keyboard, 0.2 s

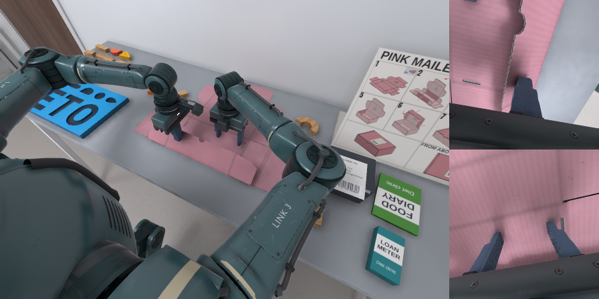R 8 528 452, 1 100 1, 88 0 -48, 69. L -157 495 429, -1 100 -1, -46 -1 -89, 0. Base. Camera 1303, -1 80 61, 100 1 0

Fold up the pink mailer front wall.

L> d4 f14 w7
